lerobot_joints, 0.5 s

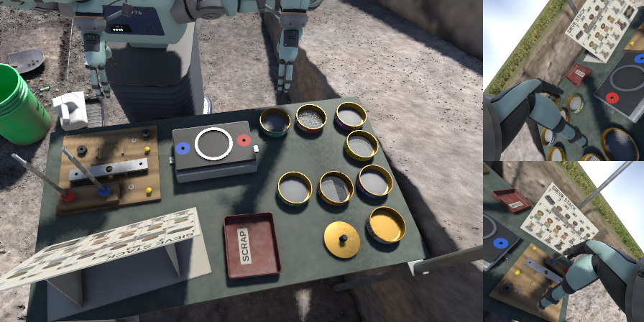R joints 138 46 -77 125 -127 111 -107, 405 9 1010, 0 0 -100, 100 0 0, 81, tips 13 -10 103, 18 89 104, 3 90 105. L joints -23 83 77 123 130 -109 59, 375 439 1018, 0 0 -100, -100 0 0, 81, tips 13 10 103, 18 -89 104, 3 -90 105. Torso joints 124. Base. Camera 925 316 1587, -46 4 -89, -1 100 4
{"right_j1.pos": 137.8, "right_j2.pos": 46.1, "right_j3.pos": -77.1, "right_j4.pos": 124.6, "right_j5.pos": -127.2, "right_j6.pos": 111.4, "right_j7.pos": -107.4, "right_grip.pos": 100, "right_thumb_x.pos": 12.6, "right_thumb_y.pos": -10.3, "right_thumb_z.pos": 103.3, "right_index_x.pos": 17.8, "right_index_y.pos": 89.0, "right_index_z.pos": 104.3, "right_middle_x.pos": 3.4, "right_middle_y.pos": 89.6, "right_middle_z.pos": 105.3, "left_j1.pos": -22.8, "left_j2.pos": 82.9, "left_j3.pos": 77.3, "left_j4.pos": 123.4, "left_j5.pos": 129.9, "left_j6.pos": -108.9, "left_j7.pos": 58.8, "left_grip.pos": 100, "left_thumb_x.pos": 12.7, "left_thumb_y.pos": 10.3, "left_thumb_z.pos": 103.3, "left_index_x.pos": 17.8, "left_index_y.pos": -89.0, "left_index_z.pos": 104.3, "left_middle_x.pos": 3.5, "left_middle_y.pos": -89.5, "left_middle_z.pos": 105.3, "t1.pos": 124.3, "forward.pos": 0.0, "left.pos": 0.0, "turn_left.pos": 0.0}

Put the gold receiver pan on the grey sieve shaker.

{"right_j1.pos": 137.7, "right_j2.pos": 46.9, "right_j3.pos": -76.9, "right_j4.pos": 125.2, "right_j5.pos": -127.1, "right_j6.pos": 111.4, "right_j7.pos": -107.4, "right_grip.pos": 100, "right_thumb_x.pos": 12.6, "right_thumb_y.pos": -10.3, "right_thumb_z.pos": 103.3, "right_index_x.pos": 17.8, "right_index_y.pos": 89.0, "right_index_z.pos": 104.3, "right_middle_x.pos": 3.4, "right_middle_y.pos": 89.6, "right_middle_z.pos": 105.3, "left_j1.pos": -22.9, "left_j2.pos": 83.2, "left_j3.pos": 77.9, "left_j4.pos": 123.9, "left_j5.pos": 130.2, "left_j6.pos": -109.2, "left_j7.pos": 59.5, "left_grip.pos": 100, "left_thumb_x.pos": 12.7, "left_thumb_y.pos": 10.3, "left_thumb_z.pos": 103.3, "left_index_x.pos": 17.8, "left_index_y.pos": -89.0, "left_index_z.pos": 104.3, "left_middle_x.pos": 3.5, "left_middle_y.pos": -89.5, "left_middle_z.pos": 105.3, "t1.pos": 124.3, "forward.pos": 21.7, "left.pos": 132.7, "turn_left.pos": 1.8}
